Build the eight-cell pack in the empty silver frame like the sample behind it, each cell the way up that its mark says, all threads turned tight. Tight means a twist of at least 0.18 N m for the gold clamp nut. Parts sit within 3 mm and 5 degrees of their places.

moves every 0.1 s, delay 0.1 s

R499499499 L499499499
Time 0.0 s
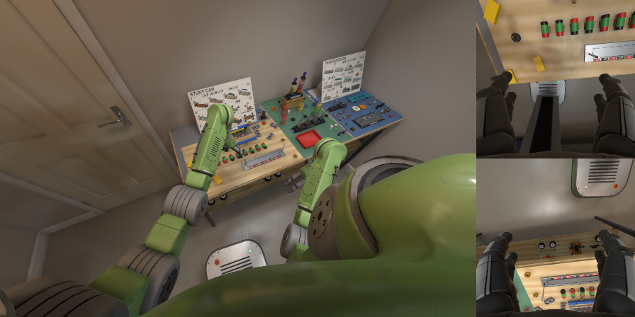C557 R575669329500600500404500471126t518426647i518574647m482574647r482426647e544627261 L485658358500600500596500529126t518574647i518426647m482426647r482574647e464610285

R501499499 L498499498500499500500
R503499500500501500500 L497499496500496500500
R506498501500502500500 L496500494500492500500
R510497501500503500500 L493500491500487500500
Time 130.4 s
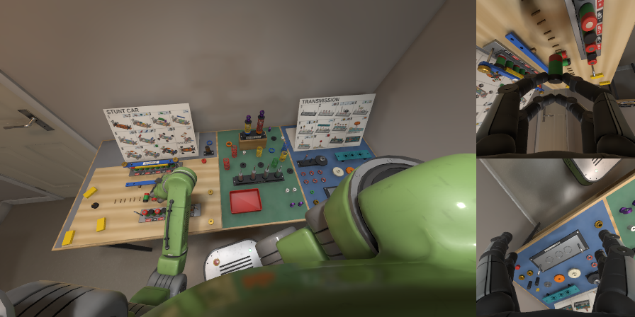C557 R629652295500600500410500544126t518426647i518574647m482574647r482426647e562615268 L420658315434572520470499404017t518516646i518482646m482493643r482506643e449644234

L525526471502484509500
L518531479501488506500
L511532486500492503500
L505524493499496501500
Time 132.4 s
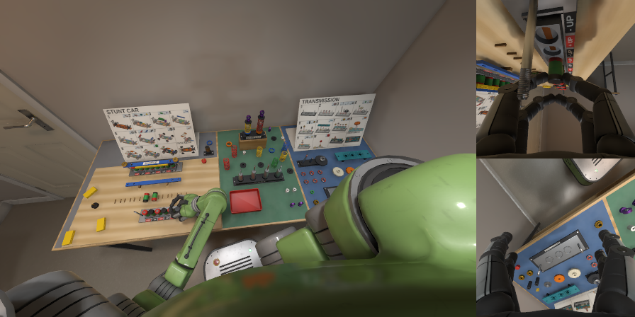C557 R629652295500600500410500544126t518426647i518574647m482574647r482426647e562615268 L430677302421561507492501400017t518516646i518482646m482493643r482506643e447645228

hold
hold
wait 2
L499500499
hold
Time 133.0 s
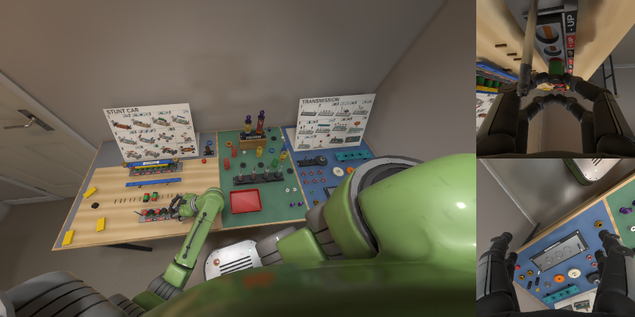C557 R629652295500600500410500544126t518426647i518574647m482574647r482426647e562615268 L430677303423563507492501400017t518516646i518482646m482493643r482506643e447645228

hold
L499500499t500493497i500511496m500502499r500498499
Lt500498499i500504499m500501500r500499500
Lt500501500i500499500m500499500r500501500
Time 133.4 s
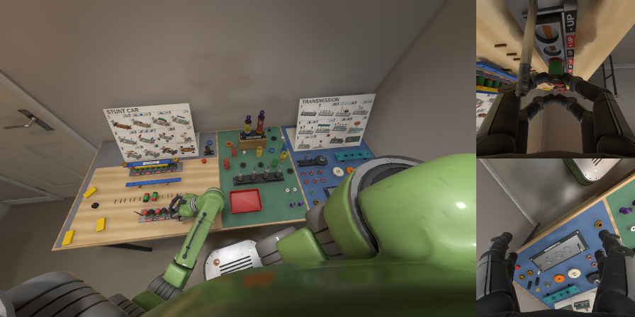C557 R629652295500600500410500544126t518426647i518574647m482574647r482426647e562615268 L430677302423563507492501400017t518516646i518482646m482493643r482506643e447645228

Lt500501500m500498500
Lt500502500i500498500m500498500r500502500
Lt500502500i500498500m500497500r500503500
L499500499t500505500i500495500m500493501r500508501
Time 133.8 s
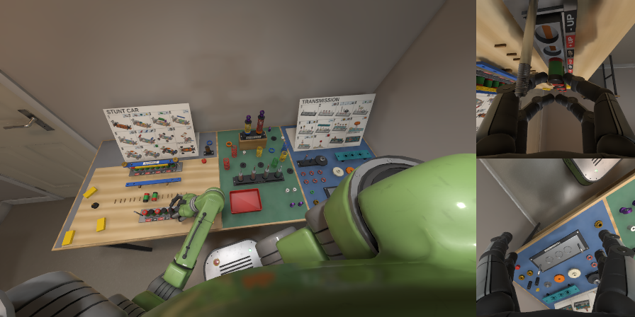C557 R629652295500600500410500544126t518426647i518574647m482574647r482426647e562615268 L430677302423563507492501400022t518518647i518480647m482491643r482508643e447645228

Lt500504500i500496500m500490502r500511502
Li500498500m500490503r500511503
Li500501500r500508502
Li500501500m500496502r500505502
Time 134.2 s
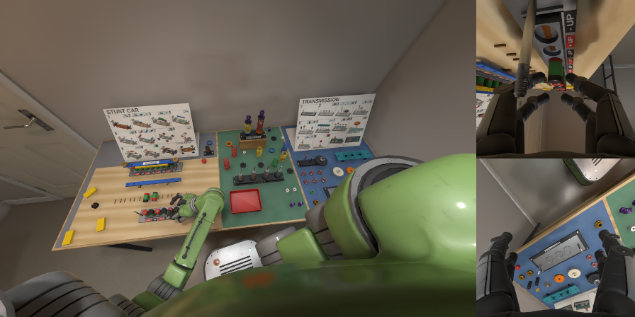C557 R629652295500600500410500544126t518426647i518574647m482574647r482426647e562615268 L430677302423563507492501400030t518522647i518476647m482481645r482518645e447645228

Lm500497501
hold
Lr500501500
L499498499
L498492501
L497487504500502499500
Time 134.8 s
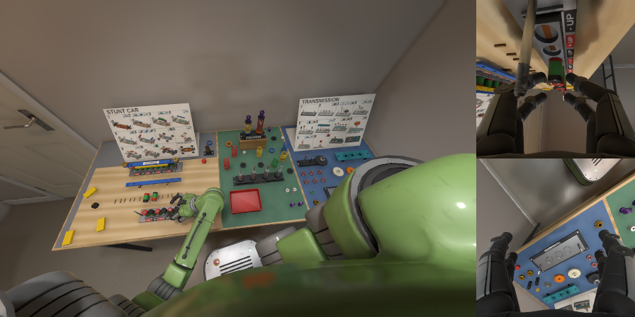C557 R629652295500600500410500544126t518426647i518574647m482574647r482426647e562615268 L430677302423563507492501400029t518522647i518477647m482478647r482522647e447645228

L492485512499506496500
L486486521499511493500
L480492532498517490500
L476497540497522487500
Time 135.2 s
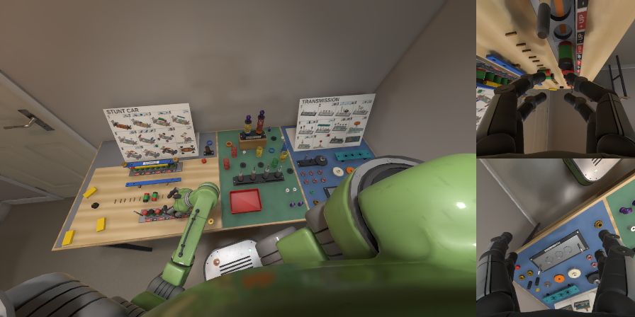C557 R629652295500600500410500544126t518426647i518574647m482574647r482426647e562615268 L426671308427568513483501401029t518522647i518477647m482478647r482522646e448645229

L475498542495526484500
L475498540494529483500
L475497533492531483500
L474498525490532484500
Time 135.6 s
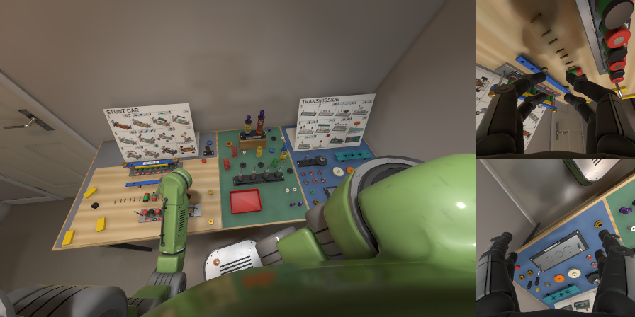C557 R629652295500600500410500544126t518426647i518574647m482574647r482426647e562615268 L417671326453583529449501414029t518522647i518477647m482478647r482522646e449645236

R499499499 L471498515488532485500
L468499505486532487500
L463504497484531489500
L459512491484530492500
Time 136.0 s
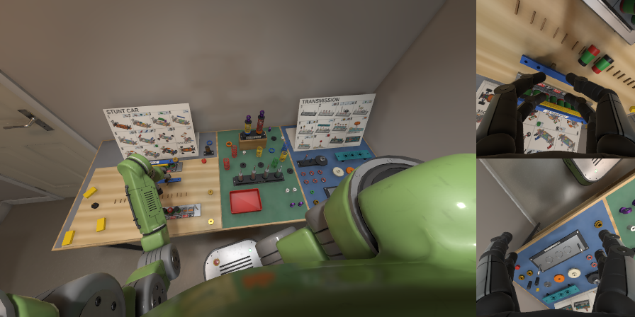C557 R629652295500600500410500544126t518426647i518574647m482574647r482426647e562615268 L405671334488596526415504447029t518522647i518477647m482478647r482522646e441641252

L460520488486526494500
L465525488488520496500
L475521490491514499500
L484514493495509500500
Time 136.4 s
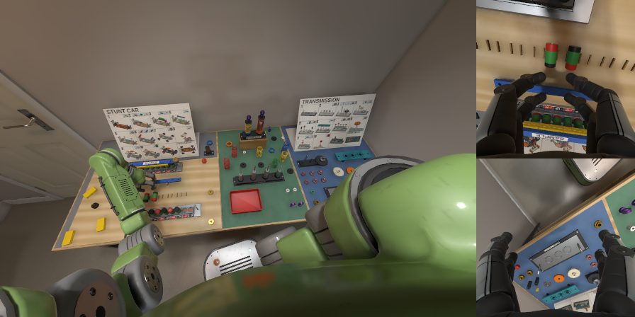C557 R629652295500600500410500544126t518426647i518574647m482574647r482426647e562615268 L389679329505600506402506482029t518522647i518477647m482478647r482522646e428634263

L493506496
L499501498
L500499499500500501500
hold
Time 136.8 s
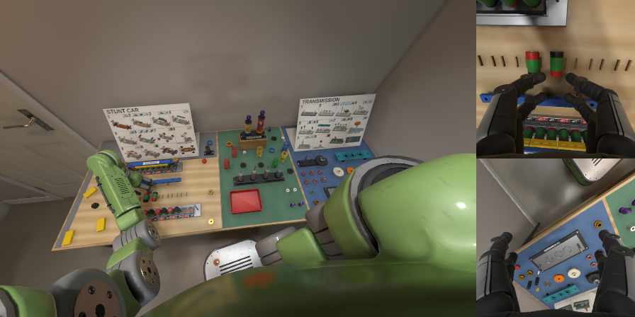C557 R629652295500600500410500544126t518426647i518574647m482574647r482426647e562615268 L385683327506600501401506490029t518522647i518477647m482478647r482522646e426633265

L500500500
L500504500
L500507500500499500500
L500511499
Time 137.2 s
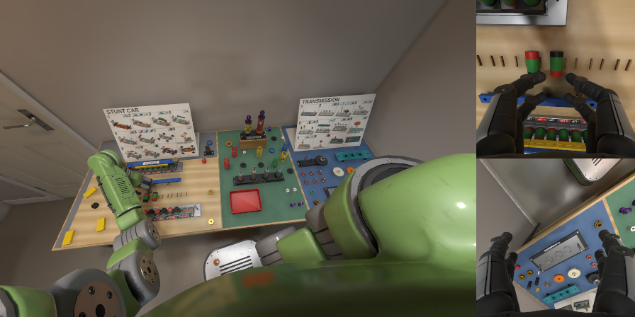C557 R629652295500600500410500544126t518426647i518574647m482574647r482426647e562615268 L385684327505600500401505490029t518522647i518477647m482478647r482522646e426633265

L500513499
L500510499
L500506499
hold
